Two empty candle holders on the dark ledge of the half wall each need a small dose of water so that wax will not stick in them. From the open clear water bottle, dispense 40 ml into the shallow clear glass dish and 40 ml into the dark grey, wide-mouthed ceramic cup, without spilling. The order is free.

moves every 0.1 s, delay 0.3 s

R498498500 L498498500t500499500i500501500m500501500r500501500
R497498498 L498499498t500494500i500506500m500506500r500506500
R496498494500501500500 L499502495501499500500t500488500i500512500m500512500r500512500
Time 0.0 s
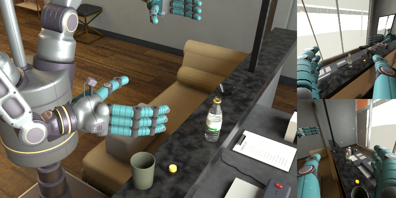C533 R494634460583507555554512417202t500381732i537616735m500616735r463616735e377525412 L537610613539507408408509462202t500620732i537383734m500383734r463383734e447518649

R494499488500503500500 L500506489502498501500t500489500i500512500m500512500r500512500
R492499481500504500500 L500509483502498502500t500491500i500511500m500511500r500511500
R488499473500505500500 L501515477503497502500t500493500i500511500m500511500r500511500
R486499466500506499500 L502520472505496503500t500494500i500511500m500511500r500511500
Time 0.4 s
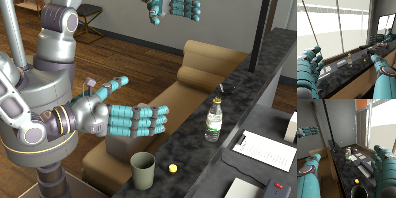C533 R493634458584508553552512416202t500381732i537616735m500616735r463616735e376525412 L538612611540508409408509461186t500609732i537395735m500395735r463395735e447517648

R484499463500507499500 L503525465506494504500t500494500i500511500m500511500r500511500
R484498462500508500500 L504528461506494505500t500493500i500511500m500511500r500511500
R486498465500508500500 L504531459507493505500t500492500i500511500m500511500r500511500
R488499472500506500500 L505531459507493506500t500491499i500511500m500511500r500511500
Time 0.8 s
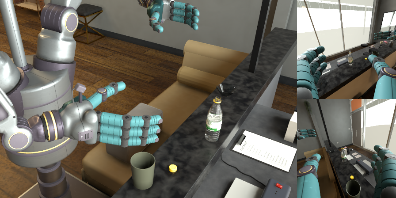C533 R489635447588507547546512412202t500381732i537616735m500616735r463616735e372524411 L539620602544513411410508457167t500602733i537407735m500407735r463407735e448516646

R492499480501504499500 L504531459508493506500t500491499i500512500m500512500r500512500
R494499486501503499500 L505531458508493506500t500490499i500511500m500511500r500511500
R496499493 L505531458508493506500t500490500i500505500m500505500r500505500
L505531458507493507500t500489500i500503500m500503500r500503500
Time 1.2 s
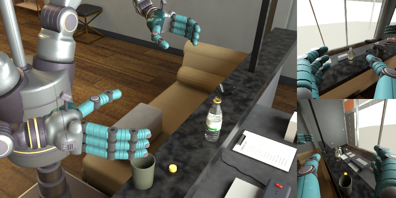C533 R484634432592508538537512408202t500381732i537616735m500616735r463616735e365523410 L542635583551523417415505448141t500591732i537422735m500422735r463422735e450515642

L504532460507493507500t500489500e512505497
L505532459507492507500t500498500i500502500m500503500r500503500
R499498500 L505532460507492506500t500491500i500507500m500507500r500507500
L505532459507492506500t500497500i500501500m500501500r500501500
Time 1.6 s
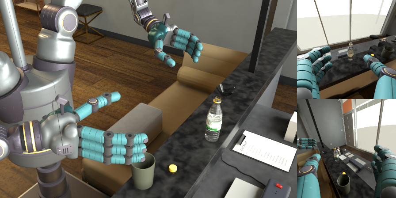C533 R483635430593507536535513407202t500381732i537616735m500616735r463616735e365524410 L546649565557533425419503441123t500580732i537428735m500428735r463428735e456517641

L505532459506492507500t500493500i500502500m500502500r500502500
R498499500500500500500 L506532459506492507500t500499500i500497500m500497500r500497500
L505531462505493507500
L505528466505493506500
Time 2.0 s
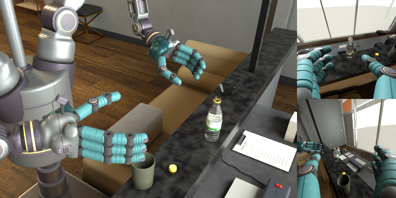C533 R483634430593507536535513407202t500381732i537616735m500616735r463616735e365524410 L549664548562543434426502432114t500574732i537431735m500431735r463431735e467524640

L505523472504493505500
L505519478504494504500e529515478
L504514485503495503500
R499498501 L503508492
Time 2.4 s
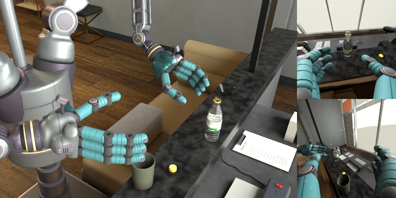C533 R483635430593507536535513407202t500381732i537616735m500616735r463616735e365523410 L552677534564551442433500426115t500573732i537429735m500430735r463430735e483533632

L501504497501498500500
hold
R498498500
L500498500
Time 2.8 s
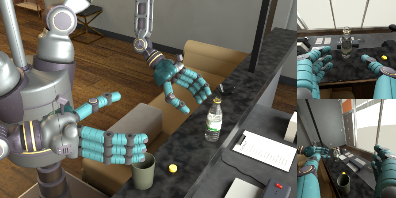C533 R483635430593507536535513407202t500381732i537616735m500616735r463616735e365523410 L553681529565554446437500423115t500573732i537429735m500430735r463430735e489536628

hold
L499498500
hold
R498498501 L498496500
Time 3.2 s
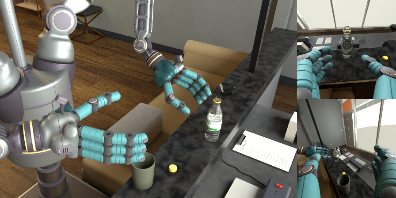C533 R483634430593507536535513407202t500381732i537616735m500616735r463616735e365523410 L553682529566554447437500422115t500573732i537429735m500430735r463430735e490537627

R497497501 L498496500
hold
hold
R499499500
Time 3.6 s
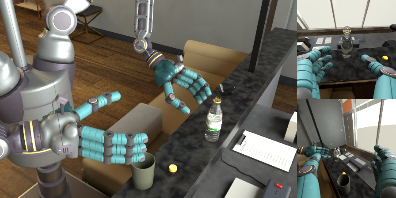C533 R483634431593507536535513407202t500381732i537616735m500616735r463616735e364523410 L553681529566554447437500422115t500573732i537429735m500430735r463430735e489536627

Lt500498500i500502500m500502500r500502500
L501499499t500493500i500507500m500507500r500507500
L503500497t500488500i500512500m500512500r500512500
L507503493t500488500i500512500m500512500r500512500
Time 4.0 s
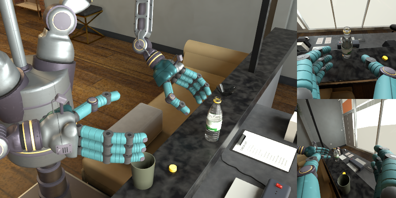C533 R483634430593507536535513407202t500381732i537616735m500616735r463616735e364523410 L553681529566554447437500422115t500573732i537429735m500430735r463430735e489536627

L512506489t500496500i500502500m500502500r500502500
L517510484i500501500m500501500r500501500e517517491
L522513481t500499500i500501500m500501500r500501500e520521489
L523516479t500489498i500507499m500507499r500507499e522523487
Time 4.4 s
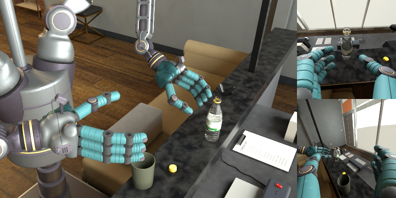C533 R482634430593507536535513407202t500381732i537616735m500616735r463616735e364523410 L556683527566553447437500422093t500563732i537441735m500441735r463441735e491537626

L523516480t500499500i500501500m500501500r500501500e522522485
L520514483t500497500i500502500m500502500r500502500e519520486
L516511487t500502500m500499500r500499500
L510507491
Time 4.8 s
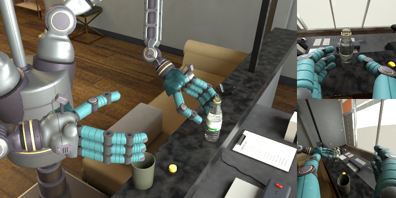C533 R483634430593507536535513407202t500381732i537616735m500616735r463616735e364523411 L566690517566554447437500422085t500558731i537444734m500444734r463444734e500548621

L505504495
L502501498
L500499500
hold
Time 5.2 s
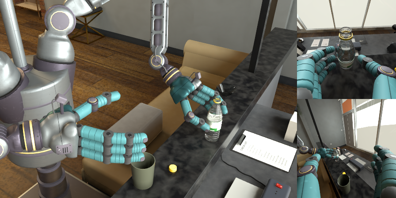C533 R483634430593507536535513407202t500381732i537616735m500616735r463616735e364523411 L572694513566553447437500422087t500559731i537444735m500443734r463443734e504552618

hold
Lt500499500i500502500m500501500r500501500
Lt500495500i500505500m500505500r500505500
hold
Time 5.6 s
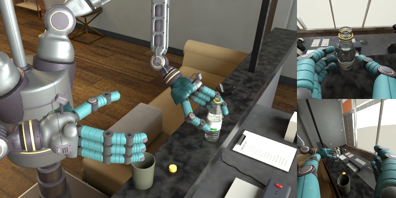C533 R483634430593507536535513407202t500381732i537616735m500616735r463616735e364523411 L572695513566554447437500422088t500559731i537444735m500443734r463443734e505553617

Li500505500m500505500r500505500
Lt500496500i500505500m500505500r500505500
Lt500496500i500505500m500505500r500505500
Lt500496500i500505500m500505500r500505500
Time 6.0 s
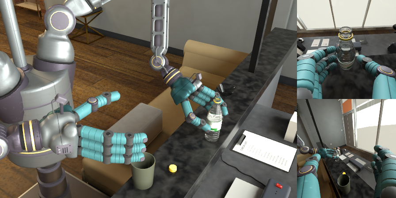C533 R483634430593507536535513407202t500381732i537616735m500616735r463616735e364523410 L572695513566554447437500422079t500555731i537448735m500448734r463448734e505553617

Lt500496500i500505500m500505500r500505500
Lt500496500i500505500m500505500r500505500
Lt500496500i500505500m500505500r500505500
Lt500496500i500505500m500505500r500505500
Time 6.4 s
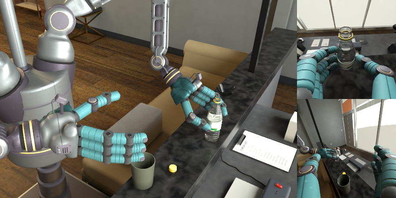C533 R483634430593507536535513407202t500381732i537616735m500616735r463616735e364523410 L572695513566554447437500422071t500552731i537453735m500453734r463453734e505553617

Lt500496500i500505500m500499500r500505500
Lt500496500i500505500m500499500r500505500
Lt500496500i500505500r500505500
Lt500496500i500505500r500499500
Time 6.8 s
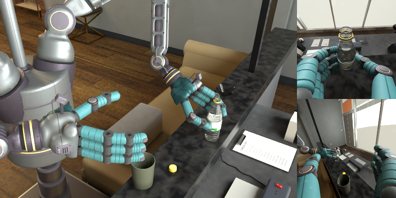C533 R483634430593507536535513407202t500381732i537616735m500616735r463616735e364523410 L572695513566554447437500422062t500547731i537460735m500457735r463459734e505553617

Lt500501500i500499500r500499500
Lt500493499i500504499m500504499r500504499
Lt500484496i500509497m500509498r500510498
Lt500474492i500515496m500514497r500515496
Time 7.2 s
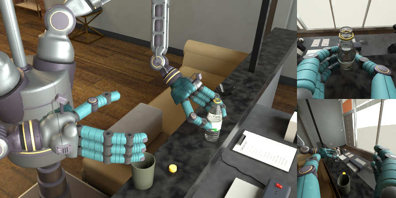C533 R483634430593507536535513407202t500381732i537616735m500616735r463616735e364523410 L572695513566554447437500422060t500544732i537463735m500456735r463460735e505553617

hold
Lt500475492i500516496m500514497r500515496
hold
Li500515496
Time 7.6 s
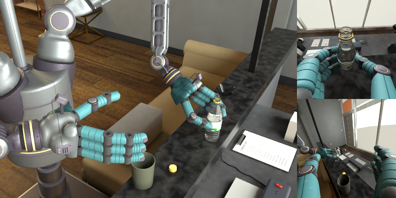C533 R483634430593507536535513407202t500381732i537616735m500616735r463616735e364523410 L572695513566554447437500422056t500542731i537464734m500458734r463462734e505553617

hold
L499496500
L499492500
L498486500500501500500
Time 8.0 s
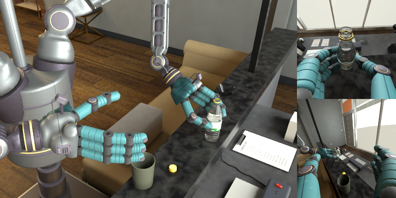C533 R483634430593507536535513407202t500381732i537616735m500616735r463616735e364523410 L572695513566554447437500422055t500542731i537464734m500458734r463463734e505553616

L497480499
L490478493502503498500e494477482
L482480486505505497500e495476474
L475485478507508496500e497478469
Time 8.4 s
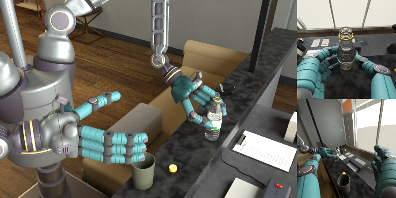C533 R483634431593507536535513407202t500381732i537616735m500616735r463616735e364523410 L572691513565554447437500423055t500542731i537464734m500458734r463463734e503549616

L472489476508509496500e497478461
L469491475508510496500e496478454
L471492476508509496500e495479453
L472494477508509496500e494482452
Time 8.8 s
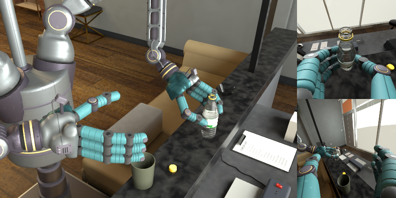C533 R483634430593507536535513407202t500381732i537616735m500616735r463616735e364523410 L563686505562555444429510430055t500542731i537464734m500458734r463463734e500539605

L473495478508509496500e493483451
L473496478508509496500e491484450
L474496478508509496500e489486449
L473497478507508496500e487486448
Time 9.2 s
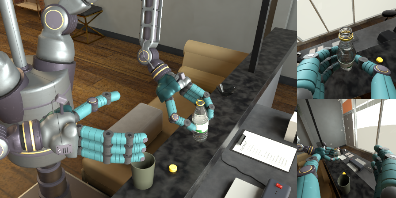C533 R483634430593507536535513407202t500381732i537616735m500616735r463616735e364523410 L552685496559557442422520441055t500542731i537464734m500458734r463463734e499532591

L474496478507508496500e484487447
R499498501 L473497479507508496500e482488446
L474497478507509496500e479489445
L473497478508509495500e474491443
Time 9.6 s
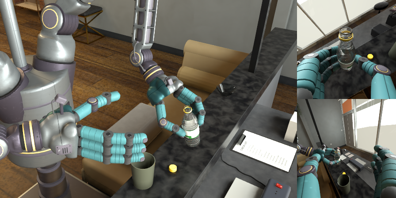C533 R483634430593507536535513407202t500381732i537616735m500616735r463616735e364523410 L541684487555559440417530454055t500542731i537464734m500458734r463463734e494526572

L473497477508509495500e470491444
L473497478507508495500e469493446
L476497480506508495500e470495450
L480497484505507496500e472497458
